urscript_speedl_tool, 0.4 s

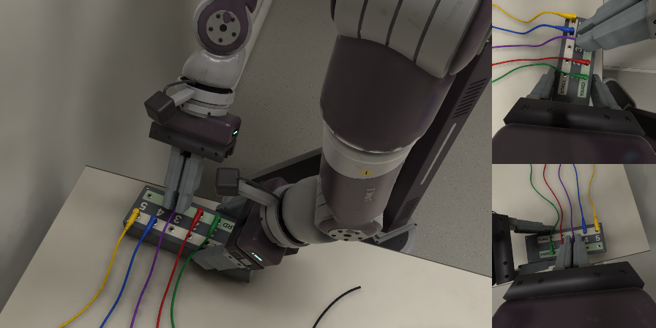R -59 589 366, -23 80 -55, -93 0 38, 7. L -9 626 336, -59 77 23, 37 0 93, 65. Camera 1460, 4 81 58, 100 -5 0

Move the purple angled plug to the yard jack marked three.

speedl(in_tool([-0.020, -0.001, 0.020, 0.01, 0.03, 0.00]), a=5) # right
rq_move(254) # right
speedl(in_tool([0.000, 0.000, 0.000, 0.01, 0.01, -0.01]), a=5) # left
rq_move(107) # left
